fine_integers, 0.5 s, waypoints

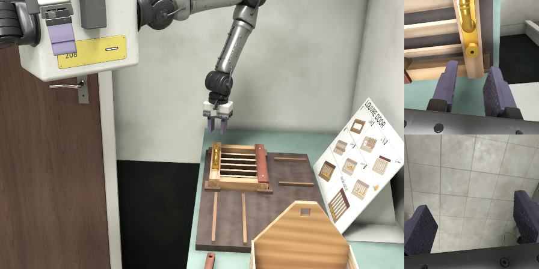R 503 -251 631, 13 6 -99, 93 -36 10, 94. L 90 461 150, 0 0 -100, -85 -53 0, 34. Base. Camera 1348 -591 840, -72 56 -40, 61 79 2
50255,-25052,63065,25623,17601,2259,9400,8963,46066,15000,-27417,15275,24,3415,0,0,0

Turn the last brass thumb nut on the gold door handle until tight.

50266,-25070,63044,25623,17599,2256,9400,8901,46091,20484,-28930,12102,41,6967,1,-6,-3
